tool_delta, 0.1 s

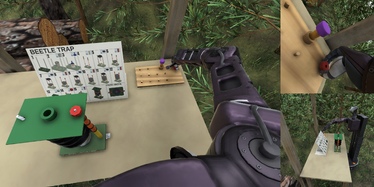R 229 605 599, 30 95 6, -19 0 98, 27, tips 12 17 105, 20 55 106, 6 56 105, -9 34 55, -18 33 50. Base. Camera 631, 0 84 54, 100 0 0

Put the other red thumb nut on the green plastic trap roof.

R497500494500500500482t503530490i498489496m499489495r500500498l500500498 B500500500
